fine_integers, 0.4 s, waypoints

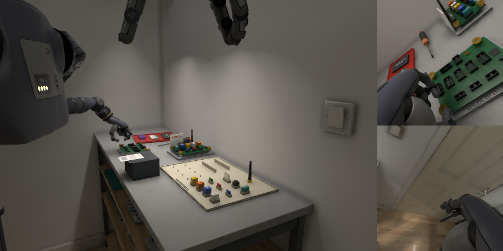R 400 -269 454, 0 0 -100, 100 0 0, 96, tips 15 -12 123, 21 106 124, 4 106 125, -13 107 122, -28 104 102. L 127 700 56, -1 0 -100, -92 -39 1, 13, tips 26 -28 107, 17 -67 109, 7 -44 65, -10 -42 58, -22 -41 52. Base. Camera 390 -573 414, 6 97 -21, 100 -6 0
39955,-26927,45378,-22216,-22210,8,9600,1495,-1205,12306,2111,10564,12424,395,10632,12532,-1254,10668,12163,-2814,10436,10223,12736,70043,5632,26100,-17366,-81,1285,2588,-2750,10741,1733,-6692,10860,658,-4379,6482,-974,-4205,5755,-2206,-4081,5203,0,0,0

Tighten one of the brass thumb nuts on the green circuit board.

39975,-26976,45360,-22213,-22205,-2,9600,1492,-1200,12307,2112,10562,12425,393,10631,12533,-1256,10666,12164,-2815,10434,10224,14351,66261,6761,29920,-9342,-74,1960,1788,-2350,10641,1652,-7173,10766,658,-4376,7367,-974,-4105,6355,-2091,-3940,5644,0,0,-1
